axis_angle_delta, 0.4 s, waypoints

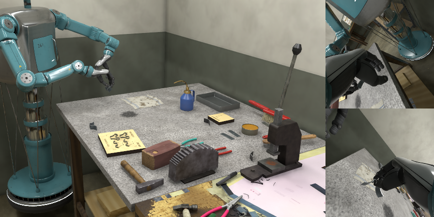R 522 15 113, 41 22 -88, 68 57 46, 0, tips 15 40 124, 24 52 126, 6 52 125. L 414 167 113, 24 -5 -97, 61 79 11, 24, tips 16 -27 124, 23 -66 125, 7 -66 125. Base. Camera 1342 -1809 717, -25 90 -35, 96 27 2

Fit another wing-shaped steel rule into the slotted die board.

right position: 0.0 0.1 0.0; rotation: 0.54 0.15 0.83 0.1; thumb: 0.0 0.7 -0.2; index: -0.1 -0.3 -0.2; middle: -0.1 -0.4 -0.2
left position: 0.0 0.1 0.0; gripper: 2.4; thumb: 0.0 0.1 0.0; index: 0.0 0.0 0.0; middle: 0.0 0.1 0.0
base: -1.4 -6.2 1.4
